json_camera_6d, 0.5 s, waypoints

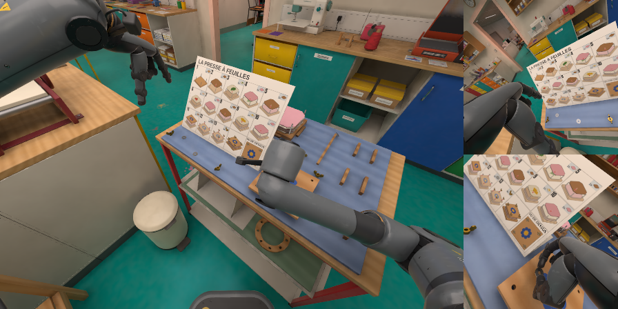R 120 64 567, 0 68 73, 32 -70 64, 5, tips 16 30 108, 25 58 109, 6 44 65, -13 41 57. L -196 -169 443, 0 68 73, -18 72 -67, 71, tips 17 13 122, 29 -106 123, 6 -44 75, -13 -40 67. Base. Head 0 47. Camera 520, 0 -68 -73
{"right": {"position": [0.120, 0.064, 0.567], "rotation": [-0.949, -0.233, 0.214, 0.316, -0.697, 0.644], "gripper": 0.005, "thumb": [0.016, 0.030, 0.108], "index": [0.025, 0.058, 0.109], "middle": [0.006, 0.044, 0.065], "ring": [-0.013, 0.041, 0.057]}, "left": {"position": [-0.196, -0.169, 0.443], "rotation": [0.983, 0.136, -0.122, -0.183, 0.719, -0.671], "gripper": 0.071, "thumb": [0.017, 0.013, 0.122], "index": [0.029, -0.106, 0.123], "middle": [0.006, -0.044, 0.075], "ring": [-0.013, -0.040, 0.067]}, "base": [0.000, 0.000, 0.000], "head": [-0.008, 0.819]}

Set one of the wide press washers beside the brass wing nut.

{"right": {"position": [0.228, 0.018, 0.620], "rotation": [-0.946, -0.240, 0.220, 0.326, -0.695, 0.641], "gripper": 0.000, "thumb": [0.018, 0.040, 0.103], "index": [0.024, 0.050, 0.105], "middle": [0.006, 0.045, 0.063], "ring": [-0.013, 0.042, 0.057]}, "left": {"position": [-0.196, -0.169, 0.443], "rotation": [0.983, 0.137, -0.121, -0.182, 0.719, -0.671], "gripper": 0.071, "thumb": [0.017, 0.013, 0.121], "index": [0.029, -0.105, 0.123], "middle": [0.006, -0.044, 0.076], "ring": [-0.014, -0.040, 0.067]}, "base": [0.000, 0.000, 0.000], "head": [-0.006, 0.819]}
